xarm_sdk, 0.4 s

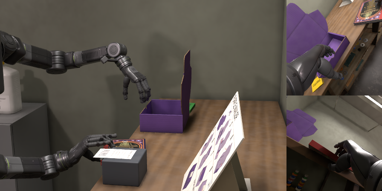R 508 42 860, 94 23 -26, 25 6 97, 54, tips 15 18 124, 21 102 125, 4 70 126, -12 74 122, -28 90 109. L 502 433 955, 0 0 -100, -89 46 0, 80, tips 15 1 124, 21 -94 126, 4 -94 125, -13 -95 121, -28 -96 107. Base. Camera 961 -1388 1398, -22 95 -22, 98 22 -2
right.set_servo_cartesian([507.9, 42.1, 859.9, 105.0, 0.1, 103.6])
right.set_gripper_position(476)
right.move_thumb(15.2, 17.5, 124.3)
right.move_index(20.7, 102.2, 125.4)
right.move_middle(4.3, 70.3, 125.6)
right.move_ring(-12.3, 73.8, 121.9)
right.move_little(-27.6, 90.3, 108.9)
left.set_servo_cartesian([502.5, 433.0, 954.9, -179.9, -0.3, -117.3])
left.set_gripper_position(711)
left.move_thumb(15.2, 1.2, 124.5)
left.move_index(21.0, -93.9, 125.7)
left.move_middle(3.6, -94.2, 125.1)
left.move_ring(-12.6, -95.1, 121.3)
left.move_little(-28.1, -95.6, 106.8)
base.move(0.0, 0.0, 0.0)

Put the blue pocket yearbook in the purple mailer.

right.set_servo_cartesian([507.1, 41.8, 860.0, 105.1, 0.1, 103.6])
right.set_gripper_position(405)
right.move_thumb(15.2, 22.1, 124.3)
right.move_index(20.7, 104.2, 125.2)
right.move_middle(4.3, 60.6, 125.7)
right.move_ring(-12.2, 64.2, 121.8)
right.move_little(-27.5, 90.5, 108.9)
left.set_servo_cartesian([502.3, 432.8, 955.0, -179.9, -0.3, -117.3])
left.set_gripper_position(713)
left.move_thumb(15.3, 1.0, 124.5)
left.move_index(20.9, -94.1, 125.7)
left.move_middle(3.6, -94.4, 125.1)
left.move_ring(-12.6, -95.0, 121.1)
left.move_little(-27.9, -96.0, 106.5)
base.move(0.0, -0.2, 0.0)
